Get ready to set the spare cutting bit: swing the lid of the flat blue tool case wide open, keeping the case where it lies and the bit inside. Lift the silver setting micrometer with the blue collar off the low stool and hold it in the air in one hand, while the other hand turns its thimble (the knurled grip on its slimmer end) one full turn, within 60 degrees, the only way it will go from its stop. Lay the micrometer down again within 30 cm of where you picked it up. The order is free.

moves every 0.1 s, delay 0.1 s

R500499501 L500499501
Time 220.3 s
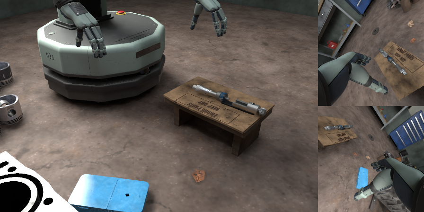C532 R455575438500600501577501436081t513490603i518589604m503590605r489590602e432460450 L536575477499600500423499564081t513510603i518411604m503411605r489410602e532477536

hold
L500499500
hold
hold
hold
L500500501
hold
hold
L500500500
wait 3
Re505501501 L500500501
Re511502502
R500500500e522505503
Re533508503
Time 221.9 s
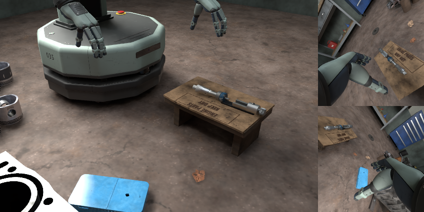C532 R455575438500600501577501436081t513490603i518589604m503590605r489590602e434460451 L536576477499600500423499564081t513510603i518411604m503411605r489410602e532477536

Re540513504 L500500500
Re544519505
R499500501e547526505
Re548534506
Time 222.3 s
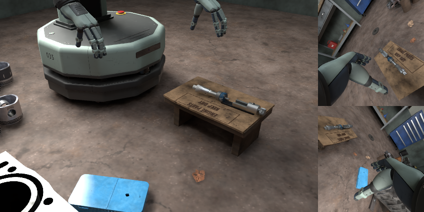C532 R455575437500600500577501436081t513490603i518589604m503590605r489590602e450465453 L536576477499600500423499564081t513510603i518411604m503411605r489410602e532477536

R500500501e546541507
Re535537506
R501499501
Re506507501 L499500501
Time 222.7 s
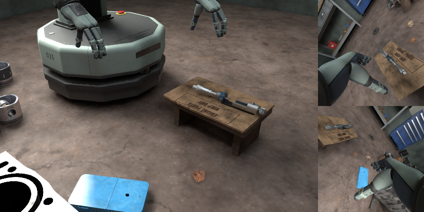C532 R455575437499600500577501436081t513490603i518589604m503590605r489590602e469481456 L536576477499600500423499564081t513510603i518411604m503411605r489410602e532477536

hold
L500500501
hold
hold
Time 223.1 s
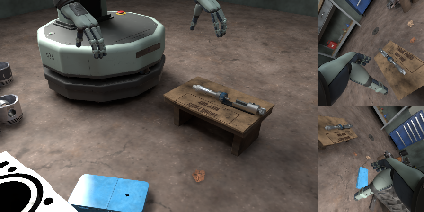C532 R455575437500600500577500436081t513490603i518589604m503590605r489590602e470482456 L536576477499600500423499564081t513510603i518411604m503411605r489410602e532477536

R500501501 L500501500
R500506501e500506500 L500505500e500507500
R500512500e500513501 L500512501e500514500
R499518500e501519501 L500518501e501520500
R499522501e501524499 L500523500e501524499
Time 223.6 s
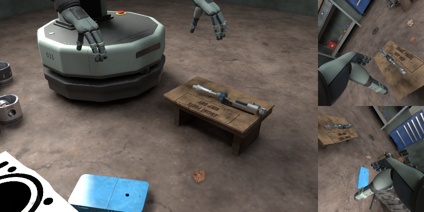C532 R455578437500600500577500436081t513490603i518589604m503590605r489590602e470485455 L536579477499600500423499564081t513510603i518411604m503411605r489410602e532480536

R500526501e500527497 L500526500e500526497
R500523500e501524499 L500524501e500524498
R500520500e501521501 L500520501e500521500
R500519501e501521501 L500519501e500521500
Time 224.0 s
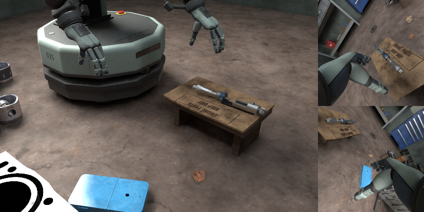C532 R455589437500600500577500436081t513490603i518589604m503590605r489590602e469496454 L536590477499600500423499564081t513510603i518411604m503411605r489410602e532491535

R500519501e501521501 L500519500e500521500
R500519501e501520501 L500519500e501521500
R500520500e501521500 L500520500e501521500
R500518500e501520500 L500519501e500520500
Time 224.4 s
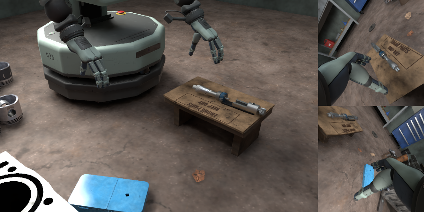C532 R455598437500600500577500436081t513490603i518589604m503590605r489590602e470505455 L536599477499600500423499564081t513510603i518411604m503411605r489410602e532500535

R500517501e501519501 L499518501e500519500
R500517501e501519501 L499517500e500519500
R500517500e501519501 L500517500e500519500
R499514500e501516503 L500514500e500517502
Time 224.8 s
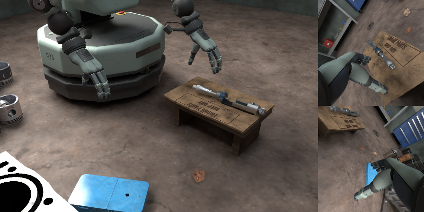C532 R455608437500600500577500436081t513490603i518589604m503590605r489590602e470515455 L536608477499600500423499564081t513510603i518411604m503411605r489410602e532510535

R499507500e501510504 L500508500e500511503
R500502500500500500500 L500502501
hold
R500500501
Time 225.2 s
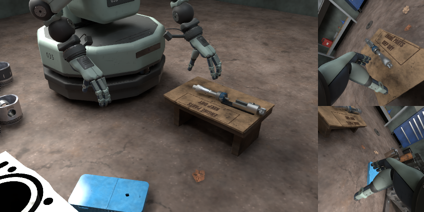C532 R455611437500600500577500436081t513490603i518589604m503590605r489590602e470518456 L536611477499600500423499564081t513510603i518411604m503411605r489410602e532513536

hold
hold
R509491501503492495500t500503501i500497501m500497500r500497500e485484495 L504497494500508497500t500497501i500503501m500503500r500503500
R520483501506483489500t500506501i500494501m500493500r500493500e468468491 L508494488500517494500t500494501i500506501m500507500r500507500
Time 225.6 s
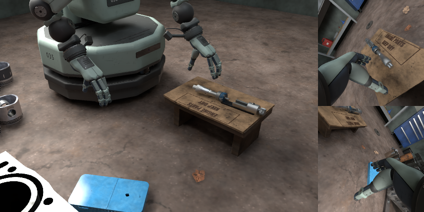C532 R455610438500600501578501437081t513490603i518589604m503590605r489590602e470518456 L536611477500600500424499565081t513510603i518411604m503411605r489410602e532513536

R528476500508477485500t500509501i500491501m500490500r500491500e455463490 L513491484501525492500t500491501i500509501m500510500r500510500
R534472501510472482500t500511500i500490500m500489500r500490500e447467489 L515491481501530491500t500489500i500510500m500511500r500510500
R537469501510470479500t500511500i500490500m500489500r500489500e440477485 L516490479501532490500t500489500i500510500m500511500r500511500
R537470501509472477500t500511500i500489500m500489500r500489500e437494479 L516490480501533490500t500496500i500502500m500501500r500506500
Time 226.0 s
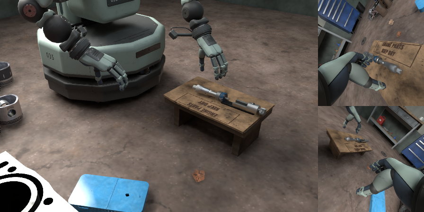C532 R469600438521596519594485469065t513501605i518578605m503578605r490579602e452503452 L542608469512599499455506589065t513499605i518422605m503422605r490421602e535511539

R537470501507473474500t500505500i500497500m500498500r500494500e437511475 L516490480501533490500t501481499i500511500m500507499r500506500
R537470501506475473500t501519498i500490499m500494499r500495500e444529472 L517491480501533490500t500497500i500502500m500502500r500501500
R537471502505477471500t500502500i500499500m500498500r500499500e456543472 L517494479501533490500t500499500i500503500m500504500r500502500
R537471502503478470500t500504500i500497500m500498500r500497500e477553474 L517497479500532490500
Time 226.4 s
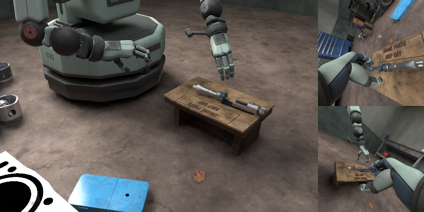C532 R487586440544579542586450503042t513514604i518568605m503570605r490570602e425506441 L550603460525596491505508600047t513488605i518430606m503428605r490427602e538512542

R536472501501480470500t499495500m500498500 L517505479500531491500
R535472501500483471500m500498500 L518512479501529491500m500501500r500501500
R530476502500486475500t500498500 L515514482501525492500
R523482503500489480500 L511512485500519494500
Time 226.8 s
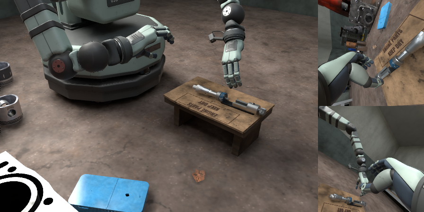C532 R503574440559556558554419524044t512512604i518568605m503568605r490568602e422529432 L558607450531593479549503587051t513492605i518429606m503429605r490428602e540522539

R518486503500492484500 L509510488500514496500
R510491500500497491500 L506506494500508497500
hold
hold
